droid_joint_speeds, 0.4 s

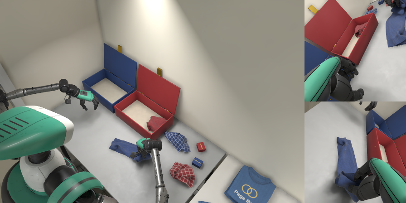R joints 63 55 -64 110 85 -62 -25, 457 -119 74, -2 -5 -100, 30 95 -5, 4, tips 16 34 125, 23 52 126, 3 54 125, -13 47 122, -28 49 109. L joints 118 92 -115 120 92 -48 -11, 450 314 135, 1 1 -100, -81 59 0, 36, tips 15 -21 124, 21 -72 125, 4 -72 125, -12 -72 121, -27 -75 109. Torso joints 228. Base. Camera 0 -621 1205, 50 47 -73, 67 -74 -1

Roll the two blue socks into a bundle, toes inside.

[0.16, -0.21, -0.06, -0.08, -0.06, -0.27, 0.01, 1.00, 0.000, 0.000, 0.000, 0.000, 0.000, 0.000, 0.000, 0.000, 0.000, 0.000, 0.000, 0.000, 0.000, 0.000, 0.000, 0.00, 0.00, 0.00, 0.00, 0.00, 0.00, 0.00, 0.62, 0.000, 0.000, 0.000, 0.000, 0.000, 0.000, 0.000, 0.000, 0.000, 0.000, 0.000, 0.000, 0.000, 0.000, 0.000, 0.000, 0.000, 0.000, 0.000]
